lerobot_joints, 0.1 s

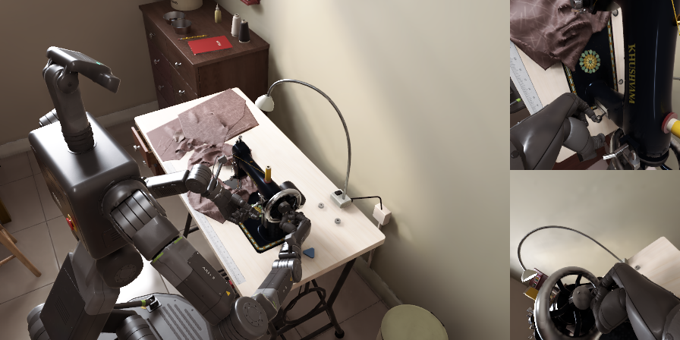R joints 20 58 -52 90 31 28 113, 485 -228 919, 25 97 0, 97 -25 0, 0, tips 21 43 80, 18 44 123, 6 44 75, -10 40 66, -22 38 60. L joints 17 -1 -49 105 9 -72 157, 408 -158 891, 41 -89 -21, -22 -32 92, 13, tips 15 -27 124, 15 -67 125, 6 -43 74, -10 -40 66, -21 -39 60. Torso joints 337. Base. Camera -204 -904 1967, 47 57 -67, 77 -63 0
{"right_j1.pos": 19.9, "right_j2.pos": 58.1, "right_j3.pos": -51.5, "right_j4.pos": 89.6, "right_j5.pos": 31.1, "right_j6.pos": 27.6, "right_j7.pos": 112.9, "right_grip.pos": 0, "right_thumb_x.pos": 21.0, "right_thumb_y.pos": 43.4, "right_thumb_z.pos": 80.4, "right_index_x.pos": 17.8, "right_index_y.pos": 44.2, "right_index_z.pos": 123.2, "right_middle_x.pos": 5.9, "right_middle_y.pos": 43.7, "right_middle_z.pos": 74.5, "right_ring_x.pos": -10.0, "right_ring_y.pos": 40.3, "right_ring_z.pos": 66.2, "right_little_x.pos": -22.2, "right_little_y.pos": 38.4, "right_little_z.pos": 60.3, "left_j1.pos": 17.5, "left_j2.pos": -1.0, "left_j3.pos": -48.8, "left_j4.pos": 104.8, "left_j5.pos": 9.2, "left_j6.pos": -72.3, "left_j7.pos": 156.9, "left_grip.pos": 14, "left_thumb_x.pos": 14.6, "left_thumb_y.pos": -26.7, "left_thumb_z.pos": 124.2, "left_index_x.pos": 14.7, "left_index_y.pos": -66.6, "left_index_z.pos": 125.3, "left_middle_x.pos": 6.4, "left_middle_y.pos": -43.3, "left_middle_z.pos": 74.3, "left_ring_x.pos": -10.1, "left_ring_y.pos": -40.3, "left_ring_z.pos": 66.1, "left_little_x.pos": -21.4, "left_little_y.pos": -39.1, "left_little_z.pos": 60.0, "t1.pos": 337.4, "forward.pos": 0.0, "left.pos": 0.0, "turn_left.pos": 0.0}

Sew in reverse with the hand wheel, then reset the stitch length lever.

{"right_j1.pos": 21.2, "right_j2.pos": 62.1, "right_j3.pos": -49.3, "right_j4.pos": 96.1, "right_j5.pos": 33.1, "right_j6.pos": 22.3, "right_j7.pos": 114.1, "right_grip.pos": 0, "right_thumb_x.pos": 20.9, "right_thumb_y.pos": 44.4, "right_thumb_z.pos": 80.0, "right_index_x.pos": 16.8, "right_index_y.pos": 50.2, "right_index_z.pos": 125.2, "right_middle_x.pos": 5.8, "right_middle_y.pos": 43.4, "right_middle_z.pos": 74.3, "right_ring_x.pos": -9.8, "right_ring_y.pos": 40.2, "right_ring_z.pos": 66.6, "right_little_x.pos": -22.2, "right_little_y.pos": 38.4, "right_little_z.pos": 60.2, "left_j1.pos": 17.6, "left_j2.pos": -0.9, "left_j3.pos": -48.7, "left_j4.pos": 105.2, "left_j5.pos": 9.0, "left_j6.pos": -72.5, "left_j7.pos": 156.8, "left_grip.pos": 0, "left_thumb_x.pos": 14.7, "left_thumb_y.pos": -26.7, "left_thumb_z.pos": 124.2, "left_index_x.pos": 17.8, "left_index_y.pos": -52.7, "left_index_z.pos": 122.0, "left_middle_x.pos": 6.0, "left_middle_y.pos": -43.3, "left_middle_z.pos": 74.9, "left_ring_x.pos": -10.1, "left_ring_y.pos": -40.4, "left_ring_z.pos": 66.6, "left_little_x.pos": -21.2, "left_little_y.pos": -39.1, "left_little_z.pos": 60.1, "t1.pos": 337.8, "forward.pos": 0.0, "left.pos": -0.1, "turn_left.pos": 0.0}
